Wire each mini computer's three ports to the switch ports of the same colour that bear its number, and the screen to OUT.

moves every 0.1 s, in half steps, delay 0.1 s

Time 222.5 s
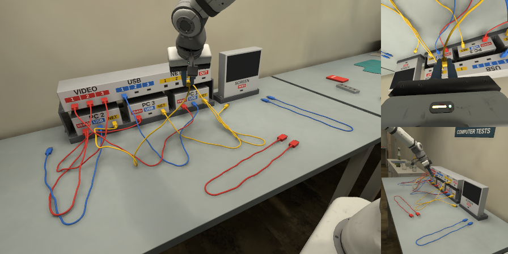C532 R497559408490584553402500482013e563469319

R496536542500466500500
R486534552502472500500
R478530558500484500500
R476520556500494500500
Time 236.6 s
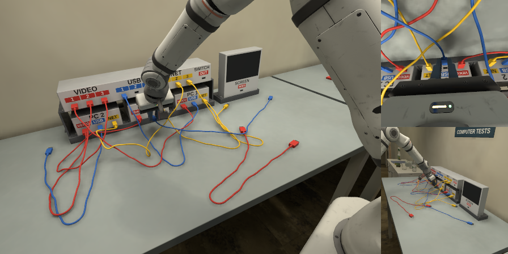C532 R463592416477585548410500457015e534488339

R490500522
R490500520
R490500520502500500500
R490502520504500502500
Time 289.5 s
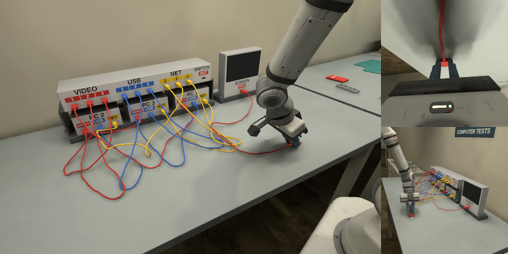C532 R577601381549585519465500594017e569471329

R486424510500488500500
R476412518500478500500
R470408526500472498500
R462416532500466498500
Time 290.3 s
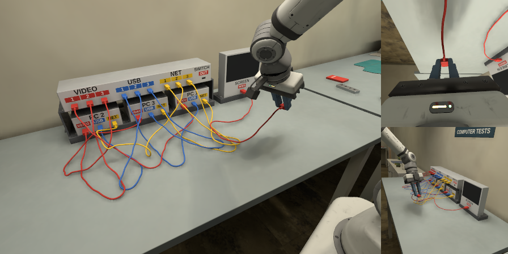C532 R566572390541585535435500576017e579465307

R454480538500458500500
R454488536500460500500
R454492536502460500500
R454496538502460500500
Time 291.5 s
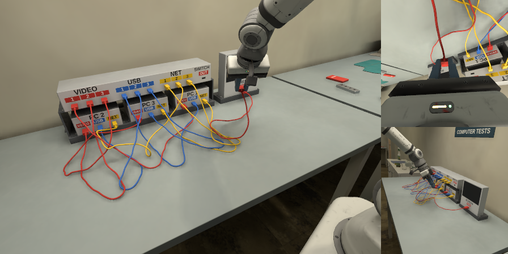C532 R539567413500584555400500501018e576466314

R454496538500460500500
R454498540502458500500
R452498544502460500500
R452504552502466500500
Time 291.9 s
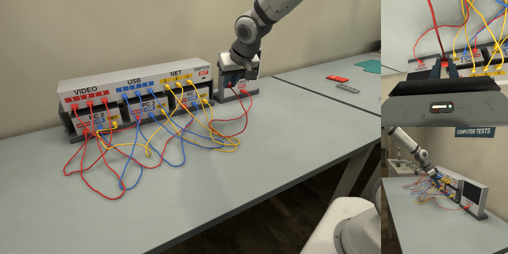C532 R530566421485584553404500473018e574468320

R454510560500476500500
R460516564
R466514560500496500500
R474508548
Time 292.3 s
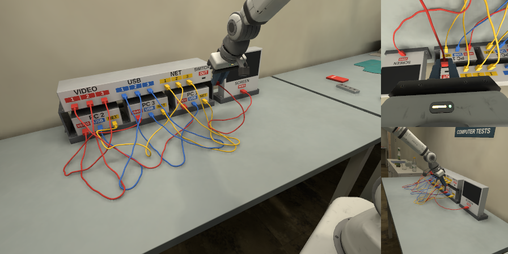C532 R521568433477584549410500457018e569472332

R482504536
R490502520
R496500508
hold
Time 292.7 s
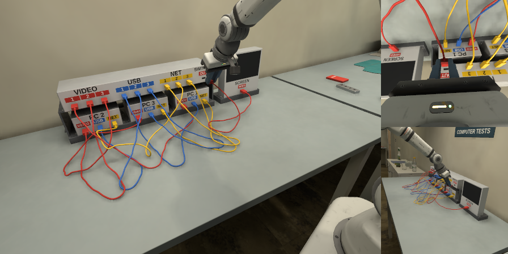C532 R517569441476584549410500457018e565475339

R500498500
hold
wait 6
R494498508498500500500
R490496514496500498500
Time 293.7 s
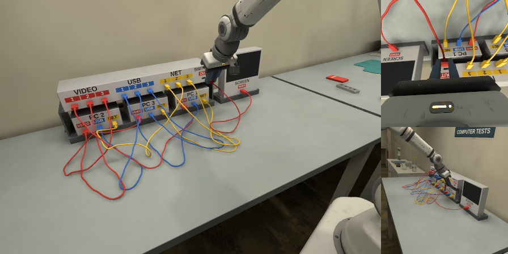C532 R517569441476584549410500457018e565475339

R488498520
R490498518
R492500518
R492500516502500500500
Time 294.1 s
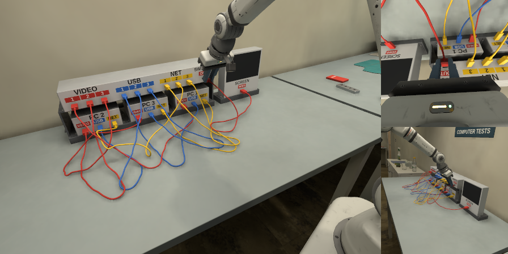C532 R515569445477585548410500457018e564477342

R490502518504500502500
R488504522506500504500
R488504526508500504500
R486504530
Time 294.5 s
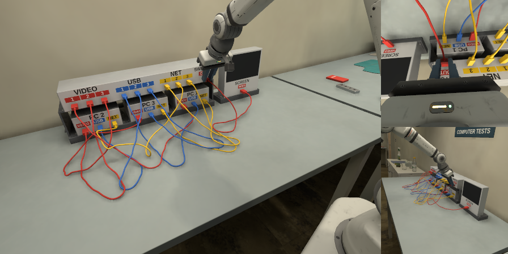C532 R514569446477584549410500457018e563478343

R488504524506500502500
R488504522
R492502516504500502500
R494500510502500502500
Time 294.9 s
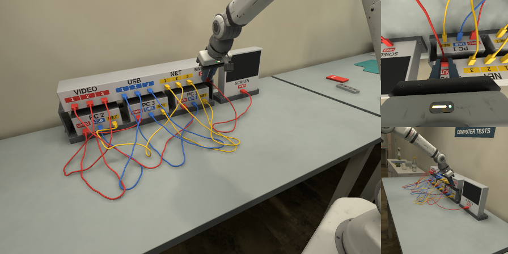C532 R514569447477584549410500457018e562478344

R498500504500500500500
R500498498500500500500
R502498496500500500500
hold
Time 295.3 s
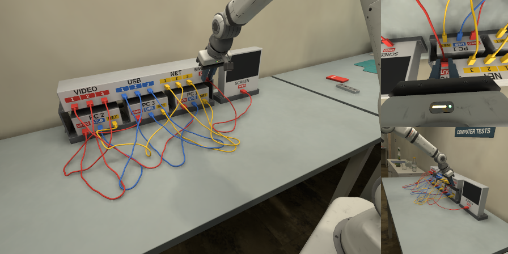C532 R514569447477585548410500457018e563478344

hold
R502498496498500500511
hold
hold
R500500500
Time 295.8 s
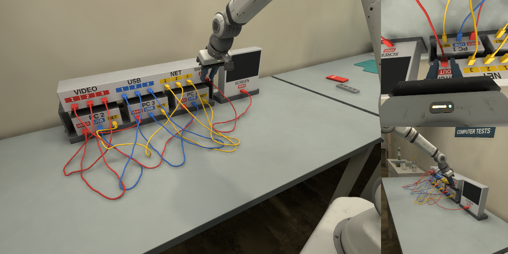C532 R514569446477585548410500457029e563478343

R502494494
R508482484
R516466470
R522450458
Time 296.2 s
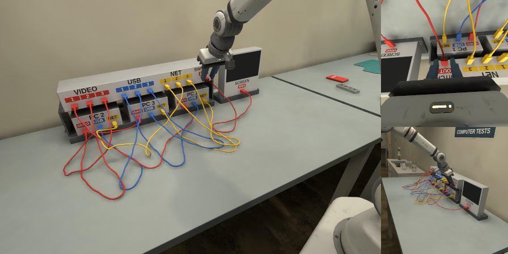C532 R515567444477585547410500457029e564477342

R528444444
R532442434
R538446424500500500540
R542448418500500500540
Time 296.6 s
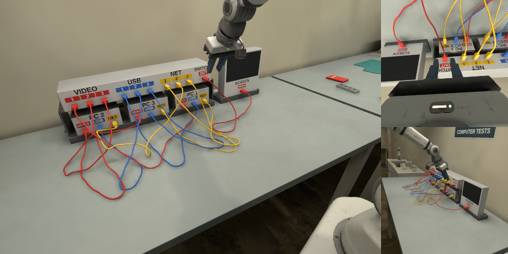C532 R520556433477585548410500457029e569471330

R544452414500500500540
R544454414500500500540
R538462426498500500540
R528470444498500500540
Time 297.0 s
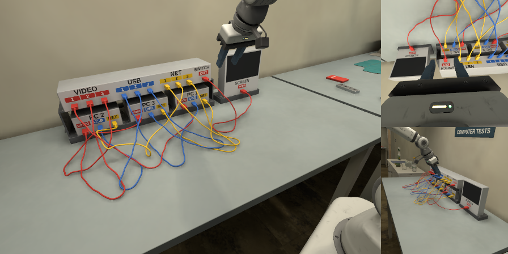C532 R529546415477584548410500457051e579466311

R516484468498500498540
R506494486500500498540
R500500496500500500536
R500500500
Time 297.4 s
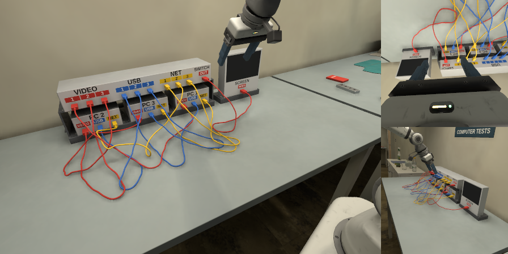C532 R531543409477585548410500457087e583465302

hold
hold
hold
hold
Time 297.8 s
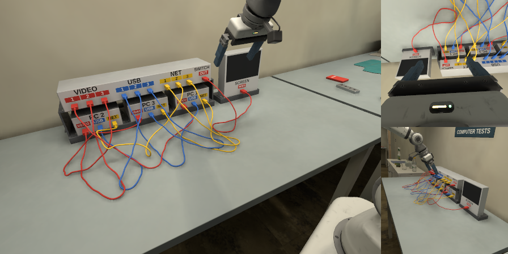C532 R532543409477585548410500457109e583465302

hold
hold
hold
hold
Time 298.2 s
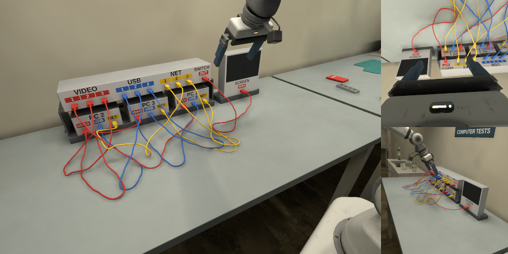C532 R531543409477585548410500457109e583465302

hold
hold
hold
hold
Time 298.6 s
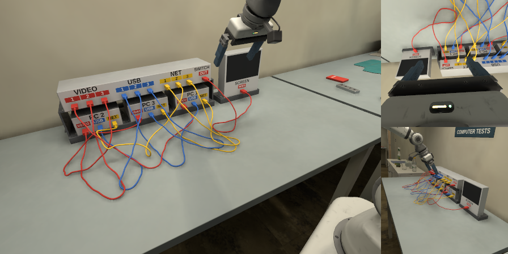C532 R531543409477585548410500457109e583465302

done
